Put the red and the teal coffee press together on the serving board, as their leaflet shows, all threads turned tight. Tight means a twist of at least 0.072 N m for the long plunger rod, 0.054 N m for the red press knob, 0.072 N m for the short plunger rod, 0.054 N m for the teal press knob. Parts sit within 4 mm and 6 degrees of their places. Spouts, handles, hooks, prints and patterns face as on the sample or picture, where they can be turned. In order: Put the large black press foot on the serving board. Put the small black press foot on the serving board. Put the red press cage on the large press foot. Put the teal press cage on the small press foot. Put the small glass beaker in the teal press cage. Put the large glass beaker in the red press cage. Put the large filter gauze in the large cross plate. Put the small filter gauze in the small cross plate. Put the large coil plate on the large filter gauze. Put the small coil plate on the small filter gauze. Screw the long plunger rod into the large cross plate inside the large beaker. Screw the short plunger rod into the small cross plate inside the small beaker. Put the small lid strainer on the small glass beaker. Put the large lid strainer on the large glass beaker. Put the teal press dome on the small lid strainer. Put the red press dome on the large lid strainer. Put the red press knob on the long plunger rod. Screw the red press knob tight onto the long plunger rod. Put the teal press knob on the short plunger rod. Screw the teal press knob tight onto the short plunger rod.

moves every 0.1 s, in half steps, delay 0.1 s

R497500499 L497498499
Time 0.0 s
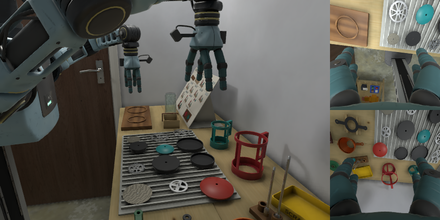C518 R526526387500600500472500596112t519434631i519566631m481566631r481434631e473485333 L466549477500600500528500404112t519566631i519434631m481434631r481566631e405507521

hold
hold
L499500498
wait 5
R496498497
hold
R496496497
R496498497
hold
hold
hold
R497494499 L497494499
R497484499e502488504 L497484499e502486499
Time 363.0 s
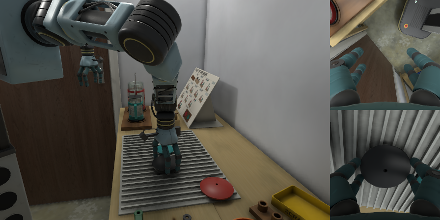C518 R501602410500600500459500591089t519448631i519553631m481554631r481448631e493498352 L406551520500600500456500410080t519548631i519452631m481452631r481548631e331494534

Rt500507501i500486502m500487502r500512502
Rt500508501m500486502r500513502
Rm500488501
Rr500513501
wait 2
R498468508
R495438521500498500500
R492418548500496500500
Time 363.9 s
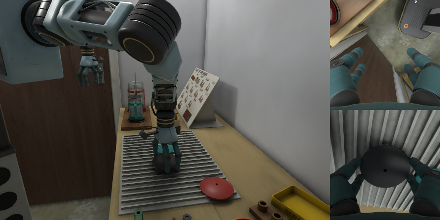C518 R501599411500600500459500591087t519449631i519552632m481552631r481448632e493497351 L406551520500600500456500410080t519548631i519452631m481452631r481548631e331494534

R488414575
R489414597500494500500
R488416609500492500500
R487418611500492500500
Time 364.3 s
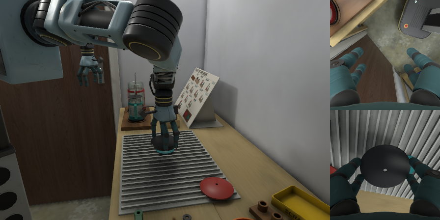C518 R500584424500600500457500590087t519449631i519552632m481552631r481448632e495496353 L406551520500600500456500410080t519548631i519452631m481452631r481548631e331494534

R484420611500492500500e536504585
R484420611500492500500
R486420610500490500500
R486418610500490500500
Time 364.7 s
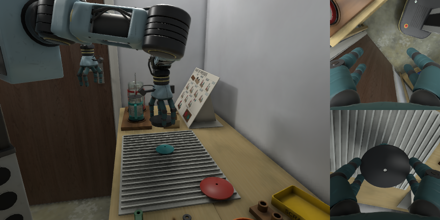C518 R498571443500600500452500588087t519449631i519552632m481552631r481448632e501498367 L406551520500600500456500410080t519548631i519452631m481452631r481548631e331494534

R486420610500490500500
R486420610500492500500
R486420610502492499500
R486420610502492499500
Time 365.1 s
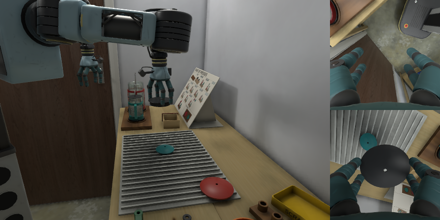C518 R496557463500600499447501585087t519449631i519552632m481552631r481448632e504497385 L406551520500600500456500410080t519548631i519452631m481452631r481548631e331494534

R485420608502492499500
R486424601
R487434586502496499500
R491456555
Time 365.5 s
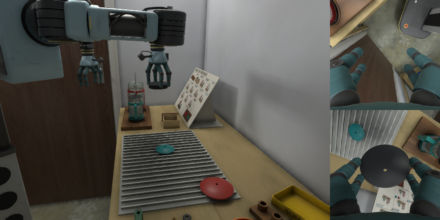C518 R493543482500600499444501583087t519449631i519552632m481552631r481448632e503493404 L406551520500600500456500410080t519548631i519452631m481452631r481548631e330494534

hold
hold
R499498498
hold
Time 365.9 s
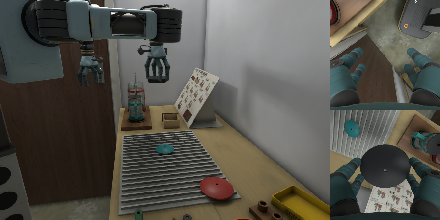C518 R493539487501600500443501582087t519449631i519552632m481552631r481448632e501491411 L406551520500600500456500410080t519548631i519452631m481452631r481548631e330494534

R499500498
hold
hold
R500500496
hold
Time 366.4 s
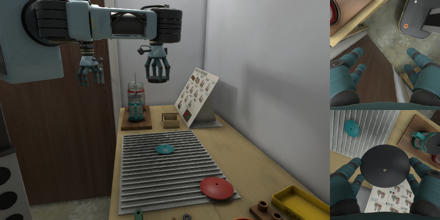C518 R493540487501600500443500582087t519449631i519552632m481552631r481448632e501491411 L406552520500600500456500410080t519548631i519452631m481452631r481548631e330494534

hold
hold
B501500501
B505504510
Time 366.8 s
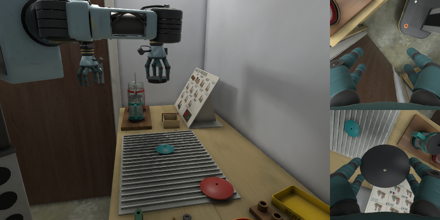C518 R493540487501600500443500582087t519449631i519552632m481552631r481448632e501491411 L406551520500600500456500410080t519548631i519452631m481452631r481548631e330494534

B513511527
B521518544
B527523556
B530526561
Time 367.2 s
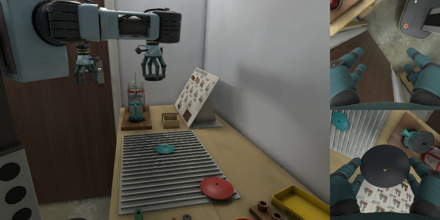C518 R486540505500600500436500576087t519449631i519552632m481552631r481448632e501491427 L396551530500600501464500407080t519548631i519452631m481452631r481548631e322494536

B529525560
R498496492 B525521551
B518515537
B509508518
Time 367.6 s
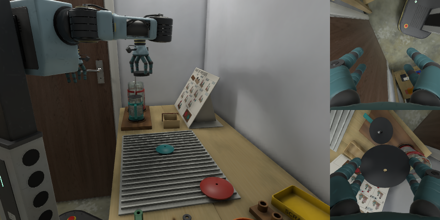C518 R468540539501600500424501565087t519449631i519552632m481552631r481448632e497491464 L375552548500600500481500402080t519548631i519452631m481452631r481548631e301494540

R506498490501500502500
hold
hold
hold
